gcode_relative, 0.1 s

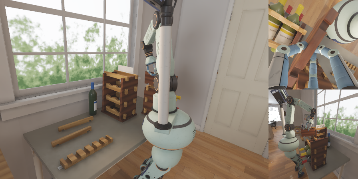R 146 -285 418, -41 8 -91, 22 98 -1, 12, tips 0 -24 147, 3 6 145, -10 5 144. Base. Camera -223 899 663, 40 -87 -30, -90 -44 7

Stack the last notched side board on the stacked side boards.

G91 G1 X3.4 Y-15.3 Z-4.7 A0.0 B0.0 C0.0 S0.0
